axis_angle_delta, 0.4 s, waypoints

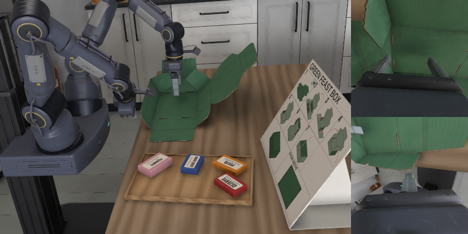R 312 -68 59, 1 54 -84, 0 -84 -54, 0. L 446 186 50, -1 0 -100, 0 -100 0, 100. Base. Camera 615 -1375 699, -11 89 -45, 99 8 -8

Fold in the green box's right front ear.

right position: -1.1 1.4 -3.4; rotation: 0.96 0.27 0.06 2.0; gripper: 0.0
left position: 0.0 0.1 -4.4; rotation: -0.65 -0.75 -0.13 0.3
base: 0.0 0.0 0.0
